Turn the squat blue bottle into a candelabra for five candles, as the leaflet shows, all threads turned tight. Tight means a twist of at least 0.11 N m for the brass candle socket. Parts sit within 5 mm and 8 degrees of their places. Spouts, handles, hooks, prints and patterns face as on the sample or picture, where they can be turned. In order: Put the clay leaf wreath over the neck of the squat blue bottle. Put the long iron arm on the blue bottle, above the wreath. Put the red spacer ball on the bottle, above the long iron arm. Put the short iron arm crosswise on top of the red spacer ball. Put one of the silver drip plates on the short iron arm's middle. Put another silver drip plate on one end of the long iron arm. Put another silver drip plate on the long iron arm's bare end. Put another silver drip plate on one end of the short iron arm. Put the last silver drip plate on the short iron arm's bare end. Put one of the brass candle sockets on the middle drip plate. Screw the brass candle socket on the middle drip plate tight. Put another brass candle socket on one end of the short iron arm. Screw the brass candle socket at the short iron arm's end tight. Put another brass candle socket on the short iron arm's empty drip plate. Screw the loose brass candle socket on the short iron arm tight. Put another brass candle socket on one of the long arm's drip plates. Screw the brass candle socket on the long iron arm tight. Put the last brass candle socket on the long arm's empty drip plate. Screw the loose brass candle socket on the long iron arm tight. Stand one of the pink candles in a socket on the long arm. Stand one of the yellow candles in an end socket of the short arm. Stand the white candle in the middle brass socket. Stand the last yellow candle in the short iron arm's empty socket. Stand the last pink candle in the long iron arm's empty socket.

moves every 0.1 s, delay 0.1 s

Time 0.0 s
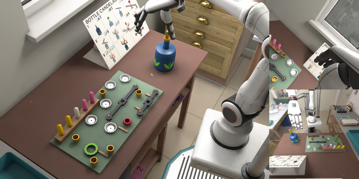C548 R524700519501600501407500537137t521485675i530648677m506649678r482650673l460647646e612641425

hold
R500502500
R500509500e500509500
R500518500e500518500
R501524499e500522500
R501524500e500521499
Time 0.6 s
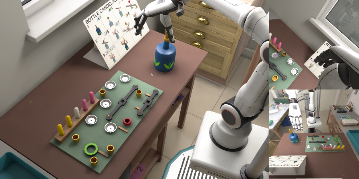C548 R524706519501600501407500537137t521485675i530648677m506649678r482650673l460647646e612645425

R500523500e500521500
R500517500e500521500
R500509500e500517500
hold
hold
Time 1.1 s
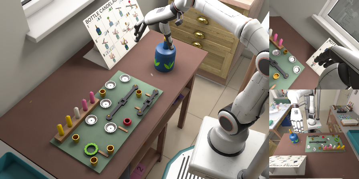C548 R524715519500600501407500537137t521485675i530648677m506649678r482650673l460647646e612656425

hold
hold
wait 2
Ri501500500m501500500r500485502l500497502
Ri503500500m502500500r501441491l502469509
Ri503500500m503500500r502417458l509424494
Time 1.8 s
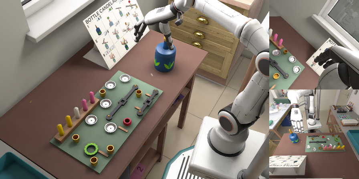C548 R524715519501600501407500537137t521485675i530648677m506649678r482646673l460646646e612656425

Rr503431425l510415454
Rr502470436l506447436
Rl501486452
Rr501500492l500500482
Ri501498501r501500497l501502492
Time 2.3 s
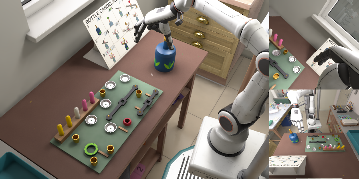C548 R524715519500600501407500537137t521484675i533648677m509649678r485557596l469554591e612656425

R499501497t500506501i501491501m500494500
R495503492500499500500t500511502i500486501m500488500
R490507485500497500500t500512501i500488500m500488500
R486510478500496500500t500512500i500490499m500488500
R482513471500495500500t500510500i500489500m500488500
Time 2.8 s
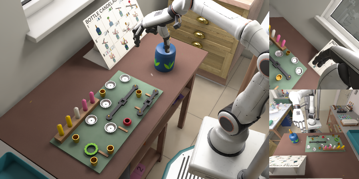C548 R520718514501600501406500535117t521497677i534633678m509637678r486557594l470555585e613657424

R477516464500494501500t500511500i500488500m500488500
R474518461500494501500t500511500i500487500m500488500
R474518461500493501500t500510500i500488500m500488500
R474519460499493501500t500510500i500495500m500488500
R474519460499493501500t500510500i500496500m500495500
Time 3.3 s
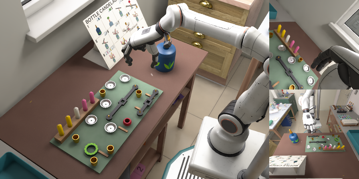C548 R507727495501600502403500523081t521513677i533614678m509617678r486557594l470555585e618657423

R474519459499493501500t500498500i500499500m501500500
R474518461499493501500t500505499i500494499m500496499r500500498l500500498
R475519461499494501500t500501500i500499500m500497500r499500500l500500499
R474519461499494502500t500506500i500498500m500497500r499500500
R474519460499493502500t501515499i500494500m500493499r500501497l501501497
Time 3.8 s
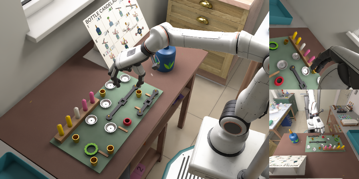C548 R492738473501600501401501511069t522520677i534610678m509611678r486557593l470556584e617657428

R474519460499493501500t500501500i500501500m500501500r500500501l501500501
R474520460499493501500r500500501
R474520461499493501500l500499502
R474520461499493502500
R474519461499493502500
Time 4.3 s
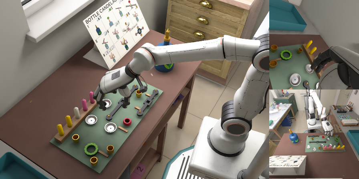C548 R478748451501600501400501497068t521522677i534611678m509611678r486557594l470555585e608656434

R474519461499494501500
R474520461498494501500
R474520462498493502500
R475520462499493502500
R478518467499494501500
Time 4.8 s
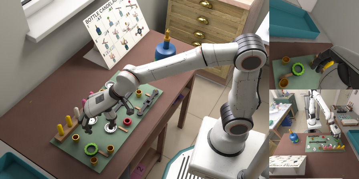C548 R463760430500600501401500484068t521522677i534611678m509611678r486557594l470555585e592657435

R482515473499495501500
R487511481499497502500
R492508488499498502500
R496505494
hold
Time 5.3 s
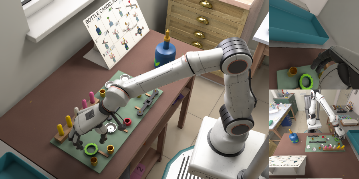C548 R455767418500600501403500477068t521522677i534611678m509611678r486557594l470555585e581659433

hold
hold
hold
hold
R501498501
hold
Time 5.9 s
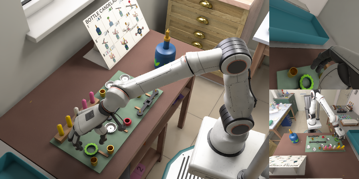C548 R455767418499600500403499478068t521522677i534611678m509611678r486557594l470555585e580659433

hold
hold
R501505501
R500511501
R500517501
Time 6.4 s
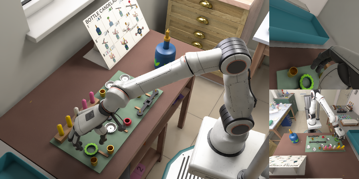C548 R455769418499600500403499478068t521522677i534611678m509611678r486557594l470555585e580659433

R500518501
R501516501
R501512501
R501507501
R501504500
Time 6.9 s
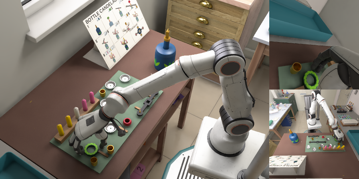C548 R455777418499600500403499478068t521522677i534611678m509611678r486557594l470555585e576661433

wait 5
R501500500
hold
hold
Rt500506500i500495500m500495500
hold
Rt500506500i500495500m500495500
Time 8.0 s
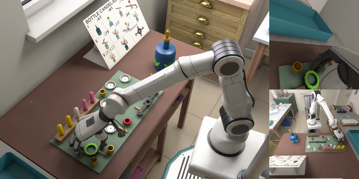C548 R455778418499600500403499478065t521523677i534608678m509609678r486557594l470555585e575661433

Rt501506500i500495500m500495500
Rm500495500
Rt500506500i500495500m500495500
Ri500496500m500495500
Rt500507499i500495500m500501500
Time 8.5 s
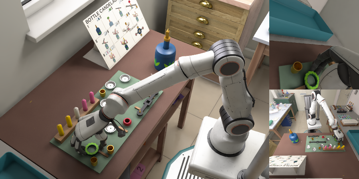C548 R455778418500600500403500478055t521526677i534601678m509602678r486557594l470555585e575661433

Rt500507499i500495500m500502500
Rt500502500i500499500
Rt501505499m500497499r500500499l501500499
Rt501508499i499498499m500495499r500500496l501500496
hold
Rr500500496l501501496
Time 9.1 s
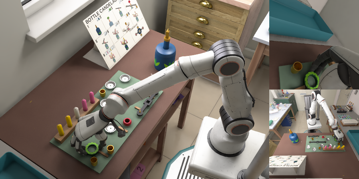C548 R455778418500600500403500478051t521527677i534599678m509601677r486557592l470555583e575661433

Rt501508499i500498500r500500496l501501496
Rr500501496
Rr500501496l500501497
R501498500r500501496l500501497
R501494500
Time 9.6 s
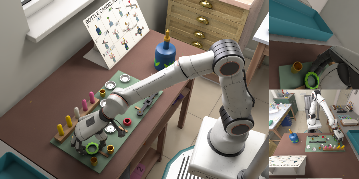C548 R455778418500600500403500478050t521528677i533598678m509600677r486557586l470557577e575661433

R501486501i500497499m500497499r499502498l500501498
R501477501
R505472508500502500500
R513470521500504500500r500502499
R521471532499506500500
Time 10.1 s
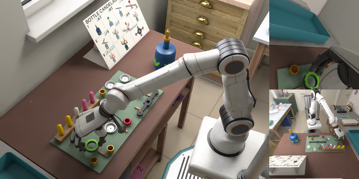C548 R455770419499600500402499479050t521528677i534598678m509600678r486559582l469558574e580660434

R525472537499508500500
R526474540500508499500
R527476542501507499500
R528476543501508499500
R528477542501508499500
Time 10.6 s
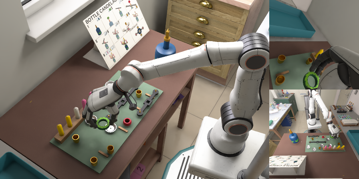C548 R468755439498600499400498492050t521528677i534598678m509600678r486561582l469558574e598656435

R528478543501508499500
R527479543501507498500
R528479544501507498500
R528479543500508499500
R528479543500508499500
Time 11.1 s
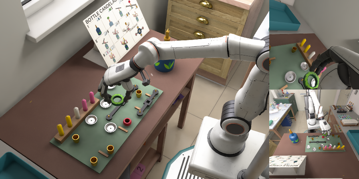C548 R483743462498600499400498507050t521528677i534598678m509600678r486561582l469558574e612656432

R527479543501508499500
R527480544501508498500
R528480544501508498500
R528481544501508499500
R529481545501508499500
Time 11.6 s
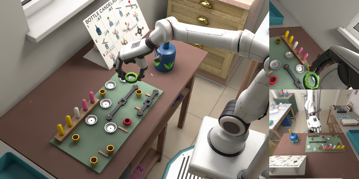C548 R498732485498600499402499522050t521528677i534598678m509600678r486561582l469558574e618657426

R528482545501507499500
R527481545501507499500
R528482544501508498500
R528483544501508498500
R528483545501508499500
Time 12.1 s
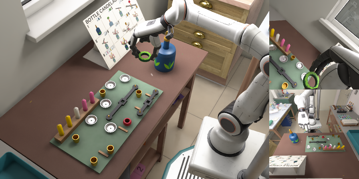C548 R514722509498600499407499536050t521528677i534598678m509600678r486561582l469558574e615657424

R529484546501508499500
R529485545501508499500
R528486545501508499500
R528488544500508499500
R528490544500507499500
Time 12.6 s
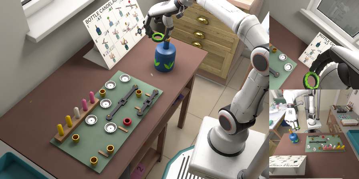C548 R530713533498600500413499550050t521528677i534598678m509600678r486561582l469558574e608656429

R524494538501506499500
R520498531501506499500
R513502521501504500500
R507506512501503500500
R504506505
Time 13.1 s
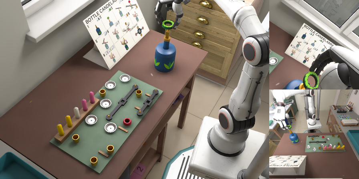C548 R542711552499600499419499559050t521528677i534598678m509600678r486561582l469558574e604656439

hold
hold
Rt499507499m500496499
hold
hold
